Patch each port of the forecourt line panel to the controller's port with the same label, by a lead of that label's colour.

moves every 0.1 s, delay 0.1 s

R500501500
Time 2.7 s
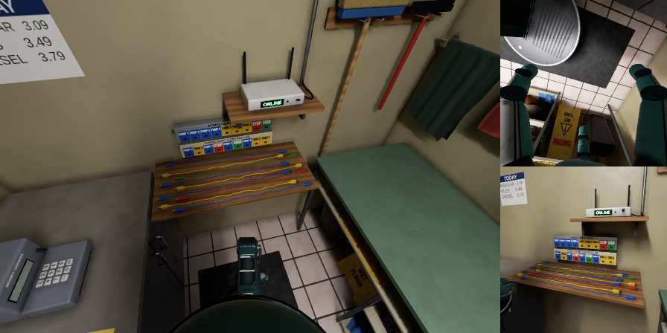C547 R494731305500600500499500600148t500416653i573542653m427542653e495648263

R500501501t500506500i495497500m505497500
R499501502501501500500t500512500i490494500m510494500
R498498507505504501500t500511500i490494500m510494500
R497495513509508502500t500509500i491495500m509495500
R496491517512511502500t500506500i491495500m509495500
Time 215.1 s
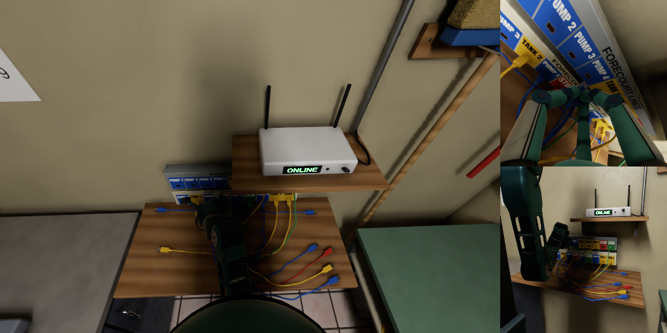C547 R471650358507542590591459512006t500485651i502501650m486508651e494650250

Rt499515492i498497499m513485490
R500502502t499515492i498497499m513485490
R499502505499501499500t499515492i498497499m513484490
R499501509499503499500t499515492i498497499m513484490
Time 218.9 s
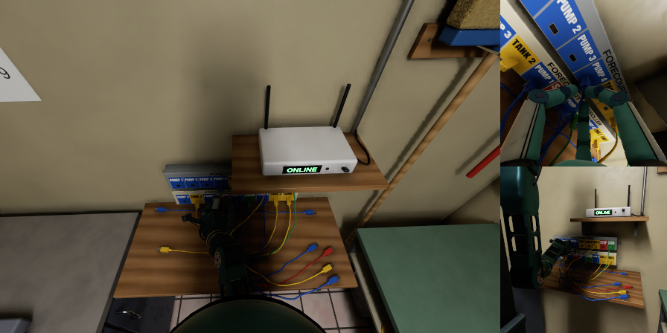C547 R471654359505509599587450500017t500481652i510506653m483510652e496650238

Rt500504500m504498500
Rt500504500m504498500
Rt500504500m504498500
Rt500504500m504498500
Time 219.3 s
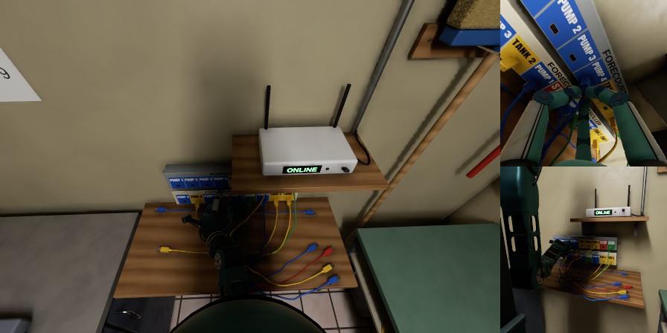C547 R471654359505509599587450500010t500487652i510506653m487507652e496650237

Rt500504500m504498500
Rt500505500m504498500
Rt500505500m504498500
Rt500505500m504497500
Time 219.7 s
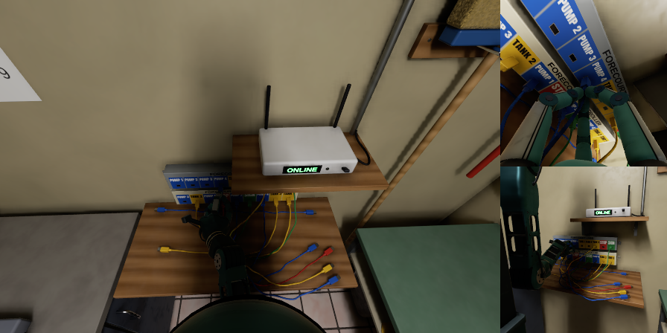C547 R471654359505509599587450500004t500492653i510506653m492505653e496650237

Rt500506500m505497500
Rt500502499m506497499
Rt500506497i494496497m507496496
Rt500514492i484491491m517490489
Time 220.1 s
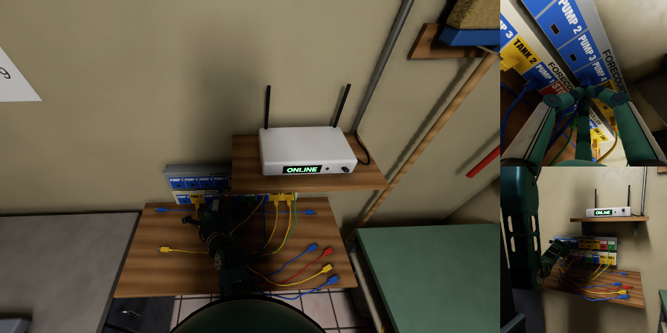C547 R471654359505509599587450500002t500492654i511506653m493504654e496650237

Rt500521488i476486484m524486482
Rt500523486i474485481m527484479
Rt500521487
hold
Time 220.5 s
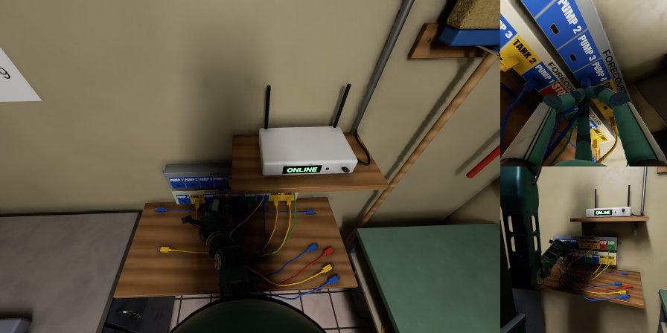C547 R471654359505509599587450500000t500496653i510506653m493504654e496650237

hold
R499501502
R498501504
R498501507
R499501510
R500501514
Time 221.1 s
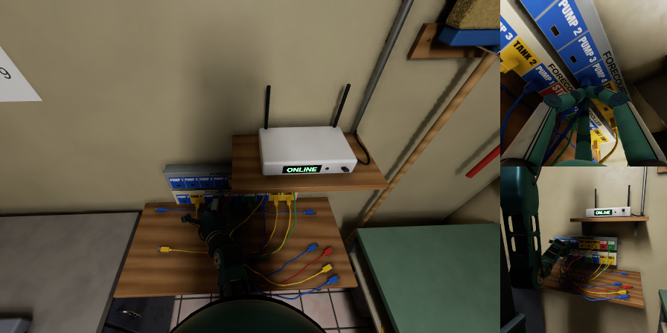C547 R470654360505509599587450500000t500496653i510506653m493504654e496650239

R501500517t500518489i477487485m524486483
R501500520t500514492i482490489m519489487
R501500522501500500500t500509495i487493493m514492492
R500502518t500506497i491495496m510494495
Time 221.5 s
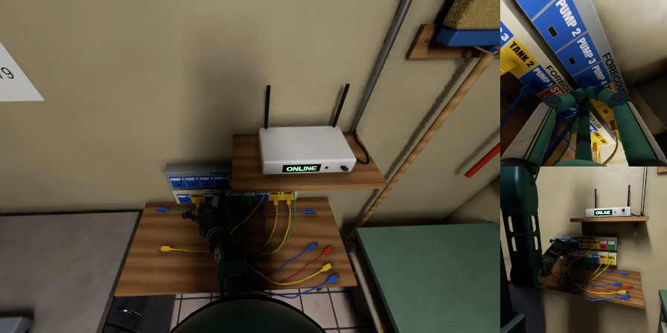C546 R470654363505509599587450500000t500496652i510506652m493504653e495650243

hold
hold
R500501510
R500501503
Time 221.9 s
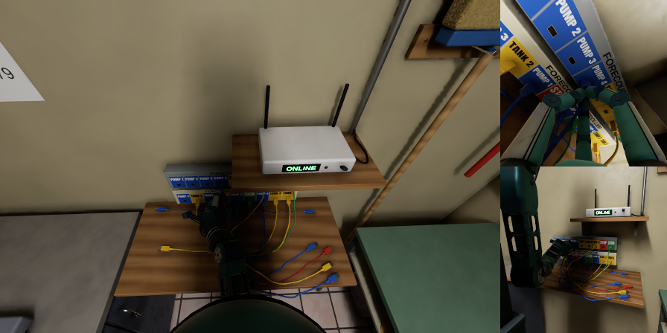C546 R470654363505508600587450500000t500495653i510506652m493504653e495650244

R500502500t500501498i495497497m505497496
R500501498t500491499i503502499m496503498
R500501497t500485500i508505500m489506499
R500501495t500484501i509505501m488507500
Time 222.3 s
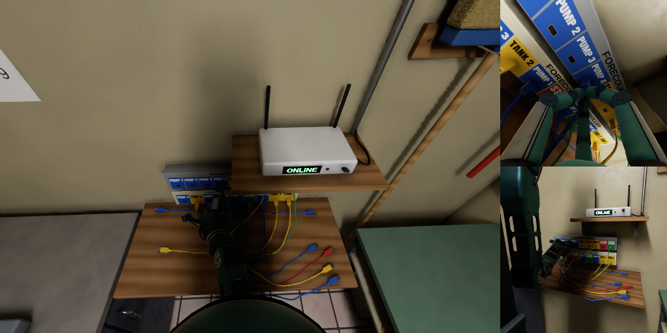C547 R470653360505508600587450500005t500490652i511506651m491505652e496650238

R500502491t500491500
R500501488t500499500i501501501m498501501
R500499490499499500500t500497500i503502500m496502500
R499496491499498500500
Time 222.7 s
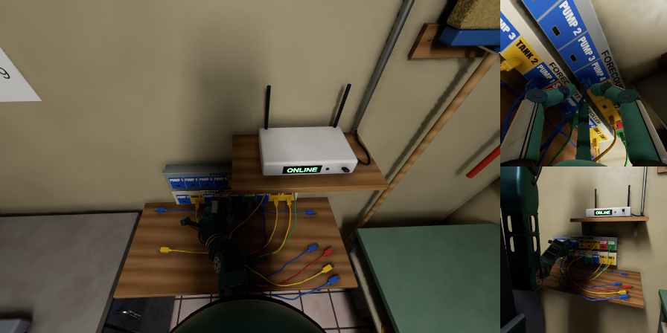C547 R470653356505508600587450500026t500479652i518511653m482511653e497650235

R495489487497494500500
R490484480495490500500
R485484478493487499500
R480489479491485499500
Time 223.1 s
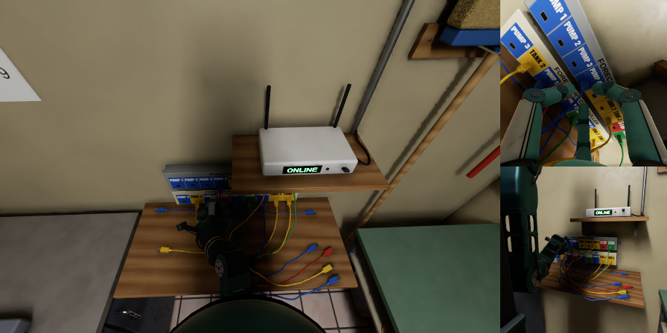C547 R467648350494514599586451512032t500475653i521512652m479512652e497649232

R476495482491484498500
R472500484490484498500
R469505485490484497500
R467508485490484497500
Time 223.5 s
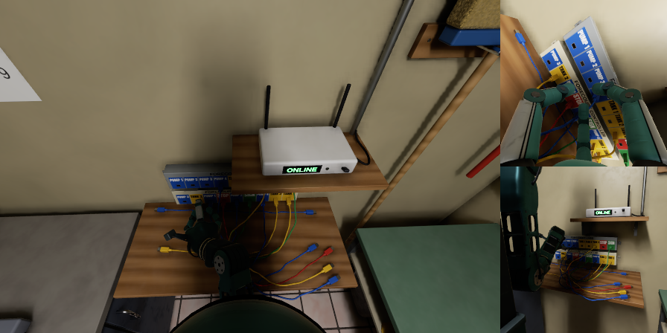C547 R456647342474527593579452537033t500475653i521512652m478512652e497649235

R465513485491484496500
R465517486491485496500
R467521487490485495500
R470525488490484494500
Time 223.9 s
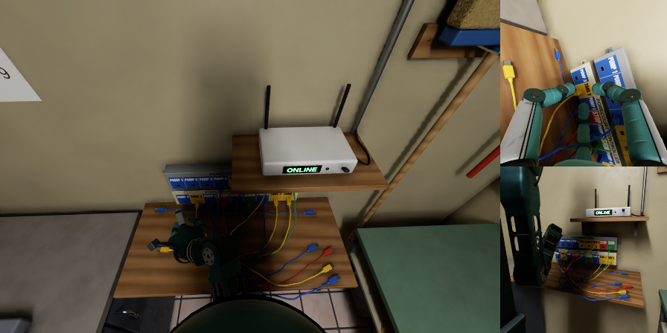C547 R441652336457541580566454559033t500475653i521512652m478512652e495650242

R475527489491484494500
R481529490492484494500
R487529491493484494500
R492529492493484494500
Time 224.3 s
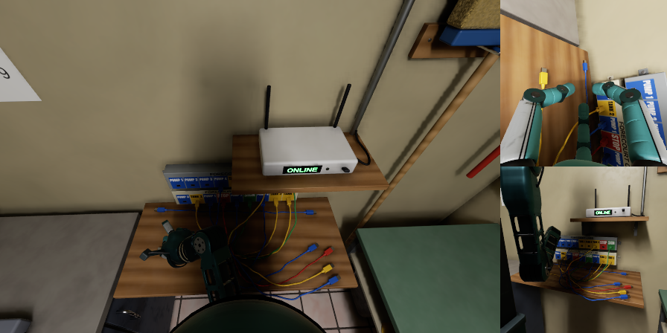C547 R431664331445554563547457577033t500475653i521512653m478512652e493650249

R497528493494484494500
R500528494494484493500
R502529496495485493500
R502527498496486494500
